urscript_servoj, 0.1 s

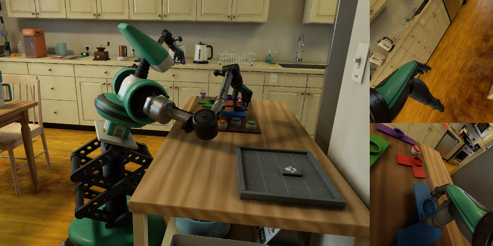R joints 90 57 -42 111 73 -89 24, 578 -216 922, 1 0 -100, 94 35 1, 47, tips 15 16 124, 24 78 125, 6 77 125, -10 40 60, -21 40 54. L joints 112 76 -42 91 65 -109 29, 510 510 1058, 0 0 -100, -87 -49 0, 96, tips 15 12 123, 21 -106 124, 4 -106 125, -12 -107 122, -28 -104 102. Torso joints 88. Base. Camera -161 -1382 1284, 34 89 -32, 94 -35 2
servoj([1.5791, 1.0030, -0.7284, 1.9411, 1.2813, -1.5500, 0.4136]) # right
rq_move(131) # right
set_thumb([0.015, 0.016, 0.124]) # right
set_index([0.024, 0.078, 0.125]) # right
set_middle([0.006, 0.077, 0.125]) # right
set_ring([-0.010, 0.040, 0.060]) # right
set_little([-0.021, 0.040, 0.054]) # right
servoj([1.9529, 1.3297, -0.7248, 1.5864, 1.1313, -1.9069, 0.5039]) # left
rq_move(0) # left
set_thumb([0.015, 0.012, 0.123]) # left
set_index([0.021, -0.106, 0.124]) # left
set_middle([0.004, -0.106, 0.125]) # left
set_ring([-0.012, -0.107, 0.122]) # left
set_little([-0.028, -0.104, 0.102]) # left
set_torso([0.088])
set_base([0.000, 0.000, 0.0000])

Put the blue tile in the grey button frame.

servoj([1.5897, 1.0807, -0.6754, 1.9577, 1.3191, -1.5951, 0.4400]) # right
rq_move(170) # right
set_thumb([0.016, 0.036, 0.120]) # right
set_index([0.023, 0.067, 0.123]) # right
set_middle([0.006, 0.066, 0.123]) # right
set_ring([-0.010, 0.040, 0.059]) # right
set_little([-0.021, 0.040, 0.053]) # right
servoj([1.9541, 1.3296, -0.7242, 1.5898, 1.1316, -1.9095, 0.5060]) # left
set_base([0.000, 0.000, 0.0001])
